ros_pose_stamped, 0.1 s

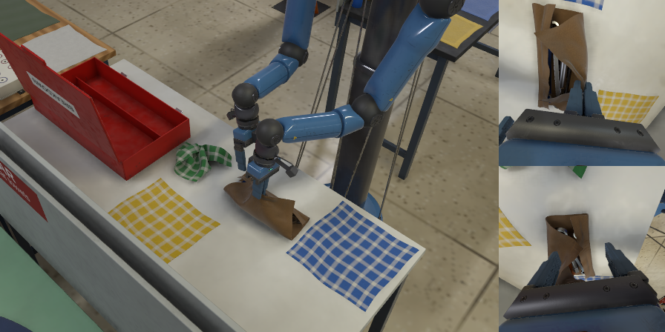R 444 -85 109, 12 27 -96, -99 0 -12, 84. L 542 31 126, 14 0 -99, 99 0 14, 8. Base. Camera 1336 678 1305, -52 -45 -72, -68 74 3
right_pose: {position: {x: 0.4445, y: -0.0852, z: 0.1090}, orientation: {x: -0.707, y: 0.691, z: 0.053, w: 0.140}}
right_gripper: {position: 0.0838}
left_pose: {position: {x: 0.5424, y: 0.0308, z: 0.1260}, orientation: {x: 0.704, y: 0.706, z: 0.051, w: 0.049}}
left_gripper: {position: 0.0076}
base: {forward: 0.0000, left: 0.0000, turn_left: 0.000}

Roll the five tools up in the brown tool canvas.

right_pose: {position: {x: 0.4465, y: -0.0803, z: 0.1128}, orientation: {x: -0.708, y: 0.692, z: 0.048, w: 0.133}}
right_gripper: {position: 0.0868}
left_pose: {position: {x: 0.5647, y: 0.0304, z: 0.1228}, orientation: {x: 0.706, y: 0.708, z: 0.024, w: 0.019}}
left_gripper: {position: 0.0055}
base: {forward: -0.0001, left: 0.0000, turn_left: 0.000}
